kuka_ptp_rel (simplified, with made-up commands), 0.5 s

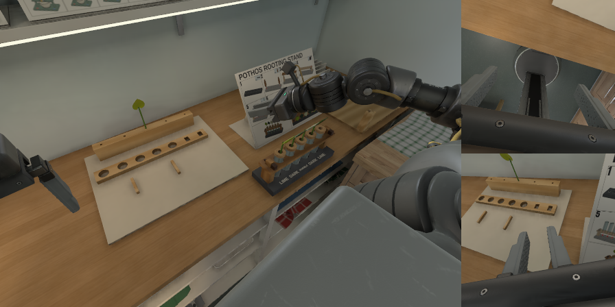R joints 119 101 -118 127 -36 -8 -89, 481 -459 1131, 79 31 -53, 36 -93 0, 26. L joints 145 11 -113 121 -51 41 -157, 379 75 1243, 0 0 -100, 0 -100 0, 110. Torso joints 814. Base. Head -40 46. Camera 112 -53 1511, 53 -45 -72, -64 -77 0

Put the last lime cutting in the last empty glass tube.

R: PTP_REL {A1 -9.62, A2 -22.61, A3 -4.62, A4 -7.22, A5 17.29, A6 -11.73, A7 6.74}
L: PTP_REL {A1 0.03, A2 -0.05, A3 0.06, A4 0.01, A5 0.01, A6 0.02, A7 0.09}
